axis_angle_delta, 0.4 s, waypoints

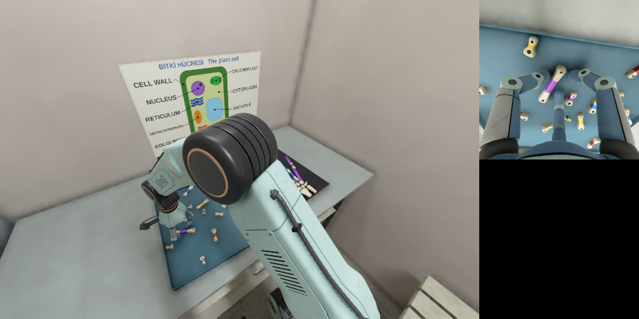R 456 189 22, 0 0 -100, 91 -42 0, 36, tips 0 -26 147, 23 13 146, -23 13 147. Base. Camera 53 165 646, 65 -41 -64, -53 -85 0

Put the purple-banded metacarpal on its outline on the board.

position: 0.0 0.0 -0.4; rotation: 0.18 -0.92 0.36 0.1; gripper: 3.1; thumb: 0.0 0.6 0.0; index: -0.5 -0.3 0.0; middle: 0.5 -0.3 0.0
